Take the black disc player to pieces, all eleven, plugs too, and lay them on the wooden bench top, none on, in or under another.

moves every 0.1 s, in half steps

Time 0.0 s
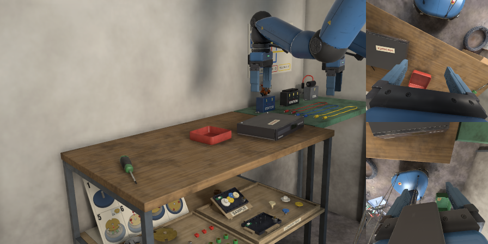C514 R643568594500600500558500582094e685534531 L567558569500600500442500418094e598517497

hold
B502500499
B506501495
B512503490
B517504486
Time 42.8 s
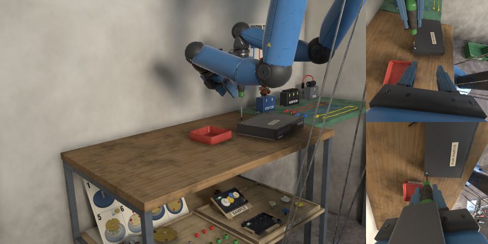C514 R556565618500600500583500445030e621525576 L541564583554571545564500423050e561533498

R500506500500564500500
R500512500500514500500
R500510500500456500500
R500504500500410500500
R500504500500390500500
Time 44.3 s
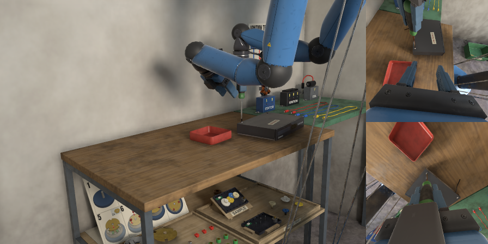C514 R556566618500600500473500596030e622525576 L541563583554571545564500423050e561533498

R500504500501384502500
R498504501500384500500
R498504501500386500500
R500504500501386502500
R500504500501384502500
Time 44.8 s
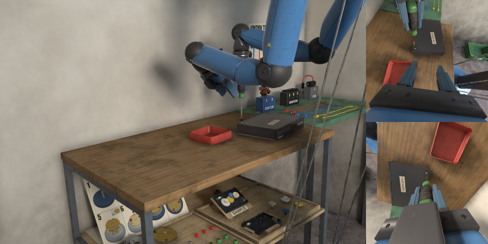C514 R556566618500600500403500522030e621525576 L541563583554571545564500423050e561533498

R500504500501384502500
R500504500501384502500
R500504500500386500500
R500504500500394500500
R500504500500432500500
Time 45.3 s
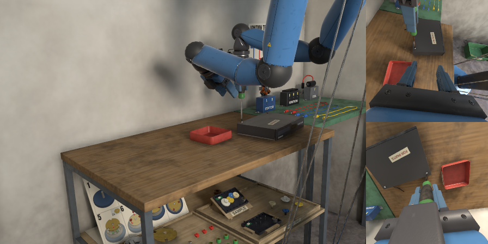C514 R556566618500600500429500430030e622526576 L541563583554571545564500423050e561533498

hold
hold
R500504500500498500500
hold
R500502500
R500496500
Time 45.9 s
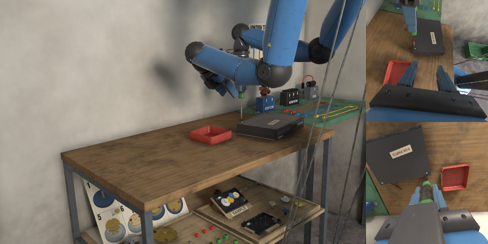C514 R556566618500600500433500426030e622526576 L541564583554571545564500423050e561533498

R502490499500506500500
R500490500500544500500
R500494500500584500500
R500498500500600500500
R500498500500602500500
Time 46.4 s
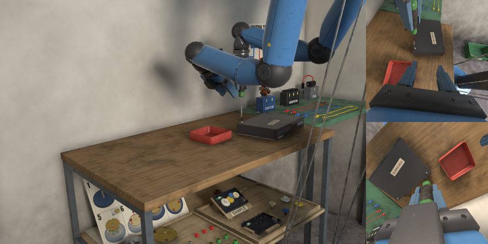C514 R556564618500600500402500479030e621525576 L541563583554571545564500423050e561533498

R500498500500604500500
R500500500500604500500
R499500498500604500500
R499498498500604500500
R500498500502604499500
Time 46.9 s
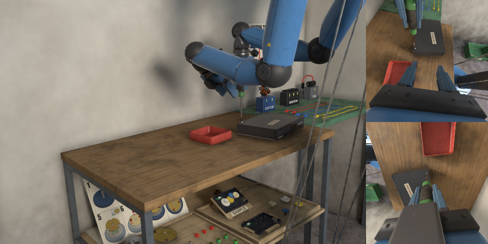C514 R556564618500600500429500571030e621525576 L541564583554571545564500423050e561533498

R500500500500604500500
R500500500500604500500
R500500500500604500500
R500498500500604500500
R500498500500604500500
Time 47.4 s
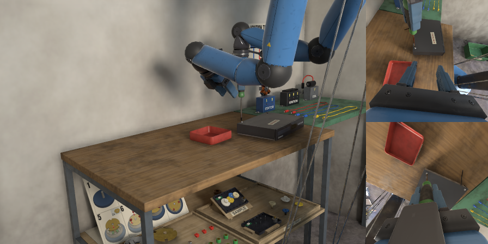C514 R556564618500600500521500598030e621525576 L541564583554571545564500423050e561533498

R500498500500604500500
R502500499500596500500
R502506499500560500500
R500512500500514500500
R500510500500458500500
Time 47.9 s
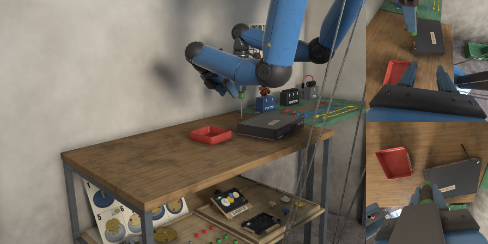C514 R556566618500600500565500576030e621525576 L541563583554571545564500423050e561533498

R500504500501416502500
R500504500501400502500
R500504500500396500500
R498504501500394500500
R500504500500394500500
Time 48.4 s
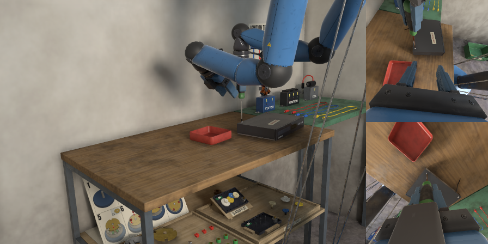C514 R556566618500600500476501597030e621525576 L541563583554571545564500423050e561533498

R500504500501394502500
R500504500501394502500
R500504500501394502500
R500504500500394500500
R500504500500394500500
